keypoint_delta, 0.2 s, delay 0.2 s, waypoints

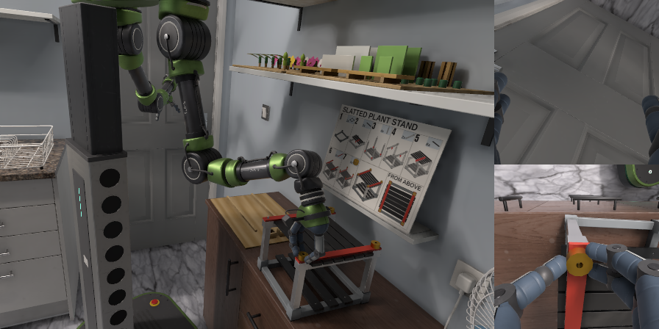R 185 462 688, -4 100 8, -49 -9 87, 17, tips 0 -17 144, 12 17 145, -12 18 146. L -469 360 1946, 1 88 48, -74 33 -59, 126, tips 0 75 145, 12 -74 147, -12 -74 147. Base. Camera 1471, 3 32 95, 100 -8 0

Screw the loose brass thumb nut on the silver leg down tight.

R489499501490499512548502486t500510496i500492498m500491497 L500500500 B500500500
